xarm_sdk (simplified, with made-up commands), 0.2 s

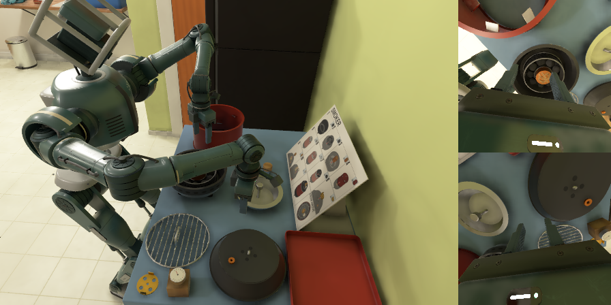R 585 -161 149, 0 0 -100, 0 -100 0, 40. L 366 104 177, 0 0 -100, 81 -59 0, 65. Base. Camera 660 -734 803, -17 76 -62, 97 24 2
right.set_servo_cartesian([585.1, -161.1, 149.1, -180.0, -0.1, 0.0])
right.set_gripper_position(312)
left.set_servo_cartesian([366.2, 104.2, 177.5, 180.0, 0.1, 54.0])
left.set_gripper_position(505)
base.move(0.0, 0.0, 0.0)

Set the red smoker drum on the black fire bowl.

right.set_servo_cartesian([585.0, -161.1, 149.5, -180.0, -0.1, 0.0])
left.set_servo_cartesian([364.1, 154.1, 190.5, 180.4, 0.3, 46.5])
left.set_gripper_position(214)
base.move(-0.2, -0.2, 0.0)
